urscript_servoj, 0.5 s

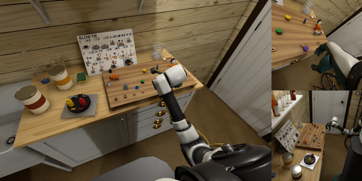R joints 12 20 117 -8 -104 45, 431 -385 1033, 0 0 -100, 66 -75 0, 40, tips 14 19 124, 23 74 125, 6 74 125, -10 41 66, -22 39 59. Torso joints 447. Base. Head -21 48. Camera 64 -34 1548, 62 -24 -75, -36 -93 0
servoj([0.2094, 0.3526, 2.0418, -0.1346, -1.8091, 0.7916])
rq_move(148)
set_thumb([0.014, 0.019, 0.124])
set_index([0.023, 0.074, 0.125])
set_middle([0.006, 0.074, 0.125])
set_ring([-0.010, 0.041, 0.066])
set_little([-0.022, 0.039, 0.059])
set_torso([0.447])
set_base([0.000, 0.000, 0.0000])
set_head([-0.3674, 0.8392])

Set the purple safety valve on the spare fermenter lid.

servoj([0.3293, 0.2835, 1.8388, -0.2232, -1.7411, 0.7984])
set_index([0.024, 0.074, 0.125])
set_middle([0.007, 0.074, 0.126])
set_little([-0.021, 0.039, 0.060])
